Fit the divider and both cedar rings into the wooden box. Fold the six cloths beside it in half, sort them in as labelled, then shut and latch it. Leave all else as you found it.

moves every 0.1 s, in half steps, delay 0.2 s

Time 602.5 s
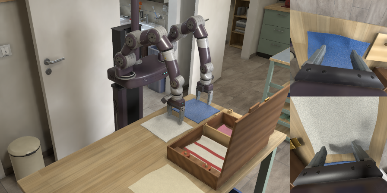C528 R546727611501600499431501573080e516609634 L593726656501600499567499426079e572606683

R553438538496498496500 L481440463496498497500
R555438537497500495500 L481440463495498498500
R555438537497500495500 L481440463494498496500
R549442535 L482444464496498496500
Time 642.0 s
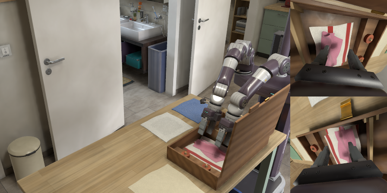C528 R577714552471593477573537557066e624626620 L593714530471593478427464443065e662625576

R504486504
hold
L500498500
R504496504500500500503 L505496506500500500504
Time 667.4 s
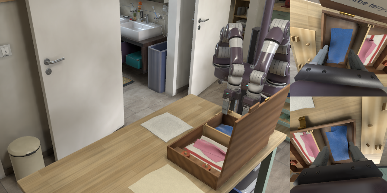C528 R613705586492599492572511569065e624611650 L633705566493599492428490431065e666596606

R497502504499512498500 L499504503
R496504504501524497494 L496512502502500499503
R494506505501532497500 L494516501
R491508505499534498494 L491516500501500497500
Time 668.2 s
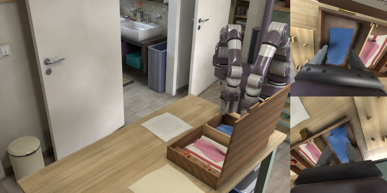C528 R611708587493600495590509542042e623613649 L631710565495600493428492431068e663599603

R494508505499532498500 L494514501501500497500
R494508505499532498494 L494516501501500497500
R492506506501532497500 L494514501
R492506506501532497494 L495514503502500499500
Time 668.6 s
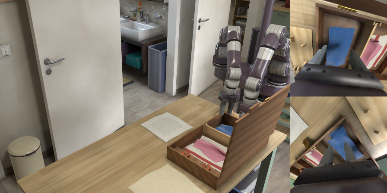C528 R609710588493600497598507516030e622615648 L629714565497600495428494431071e660602601

R494508505499532498500 L494514501
R494508505499532498494 L494516501502500499503
R493508504499532498500 L495516503
R493508504499532498497 L495516503501500497500
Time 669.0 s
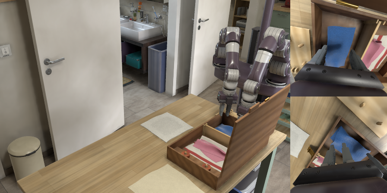C528 R608712588494600499600506495018e621616647 L628717565497600496428495431074e658605599

R492508506501534497500 L494516501
R490508507501534497496 L495518503502500499500
R489510505500532500500 L495518503
R489510505500532500497 L496518502
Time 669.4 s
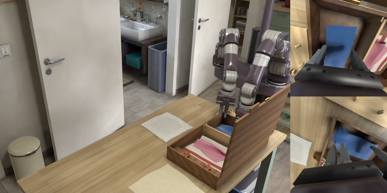C528 R606714589496600501595504468011e619618646 L627722564499600497428497430074e656608598

R489510505500532500500 L496518502501500497500
R488510506499534498500 L496518502
R488510506499534498500 L495520503
R488510508500532500493 L495520503500500500500
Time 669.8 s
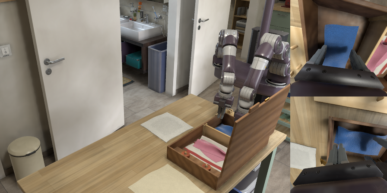C528 R603717589496600501586504449007e617620645 L626726564500600498428499430074e654612596

R490510507502532499500 L496518502502500499500
R489508505502530499500 L496516502
R493504504500520500500 L498510501
hold
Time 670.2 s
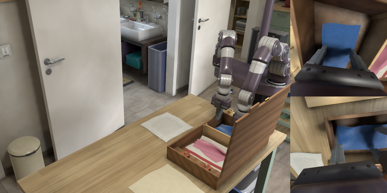C528 R601719590497600503572504430000e616622644 L625730564501600499428500430074e652615594

hold
hold
hold
hold
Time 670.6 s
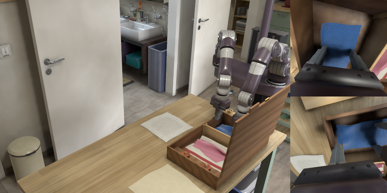C528 R601719590497600503569504428000e616622644 L625731564500600499428500430074e652616594

L499502503
L499504503
L502506504
L502506504
L501506502
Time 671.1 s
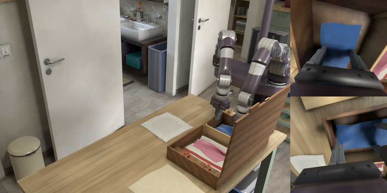C528 R601719590497600503569504428000e616622644 L625731564500600499428500430074e651616594

L499504503
L501504502500500500497
L501506502500500500509
L501506502
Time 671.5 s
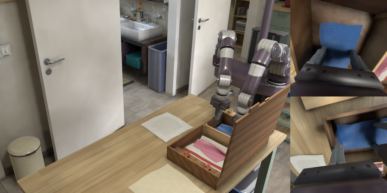C528 R601719590497600503569504428000e616622644 L625733564501600499428500430074e651618593

L499506503
L501498502
hold
hold
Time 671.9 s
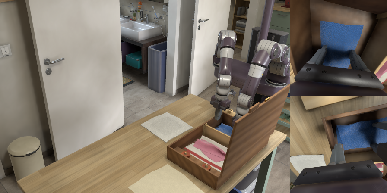C528 R601719590497600503569504428000e616622644 L625734564501600499428500430073e651618593

hold
hold
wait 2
L500500504
hold
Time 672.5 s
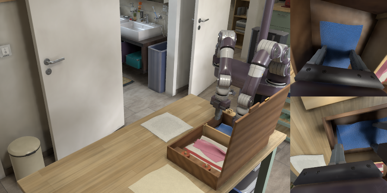C528 R601719590497600503569504428000e616622644 L625734564501600499428500430073e651618593

hold
L501500502
hold
L499502503
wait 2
R499516503
R498532501
R498540501
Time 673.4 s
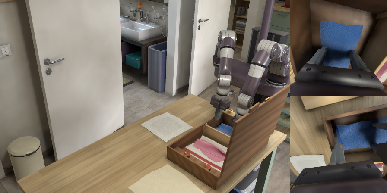C528 R601721590497600503569504428000e615623644 L625734564501600499428500430073e651618593

R500538500
R501522502
hold
hold
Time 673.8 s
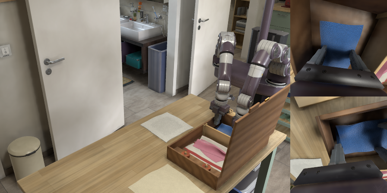C528 R601728590497600504569505428000e615628642 L625734564501600499428500430073e651618593

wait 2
R499500503
R499504503
R499508503
R501510502
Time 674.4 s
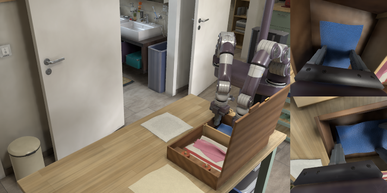C528 R601728590497600503569504428000e615628642 L625734564501600499428500430073e651618593

R501510502
R501510502
R499510503
R499508503
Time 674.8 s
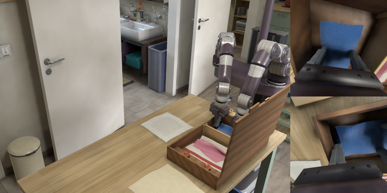C528 R601731590497600503569504428000e615629641 L625734564501600499428500430073e651618593

R499508503
R501508502
R501510502
R499510503
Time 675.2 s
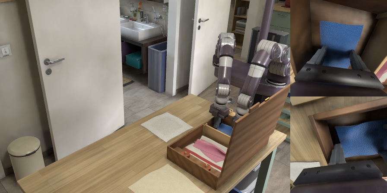C528 R601733590497600503569504428000e615631641 L625734564501600499428500430073e651618593

R499508503
R499508503
R501510502
R499498503
